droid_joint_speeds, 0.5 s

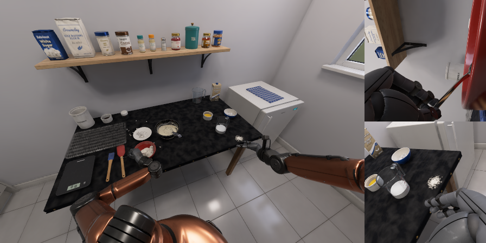R joints 11 34 9 115 -46 -15 97, 562 -89 239, 25 86 -43, 80 -44 -41, 81, tips 13 -10 103, 18 89 104, 3 90 105, -11 90 102. L joints 97 102 67 125 -38 -115 -122, 314 506 103, -20 82 -54, -53 -55 -65, 0, tips 13 -33 104, 19 -43 106, 4 -44 105, -8 -36 47. Torso joints 143. Camera 57 35 760, 68 31 -66, 41 -91 0

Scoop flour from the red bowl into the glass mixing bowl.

[0.00, 0.00, 0.00, 0.00, 0.00, 0.00, 0.00, 0.00, 0.000, 0.000, 0.000, 0.000, 0.000, 0.000, 0.000, 0.000, 0.000, 0.000, 0.000, 0.000, -0.18, 0.04, 0.00, -0.27, -0.12, -0.01, 0.14, 1.00, 0.000, 0.000, 0.000, 0.001, 0.002, -0.001, 0.000, 0.000, 0.000, 0.000, 0.000, 0.000, 0.000]
